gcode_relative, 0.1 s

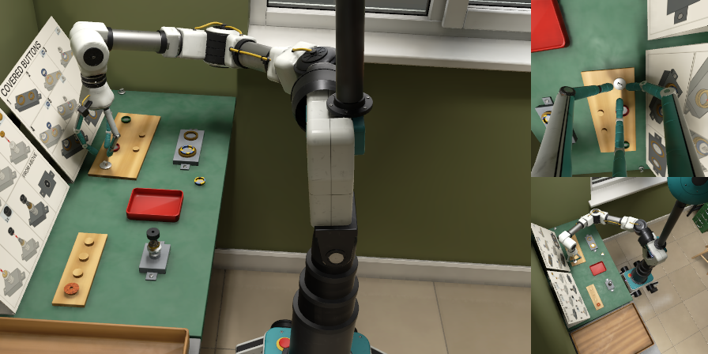R 600 -296 66, 0 0 -100, 79 -61 0, 28, tips 0 -21 199, 18 10 200, -17 10 200. Base. Camera 152 1111 1120, 1 -78 -62, -100 -5 4

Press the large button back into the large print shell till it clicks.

G91 G1 X0.0 Y0.0 Z0.0 A0.0 B0.0 C0.0 S27.6
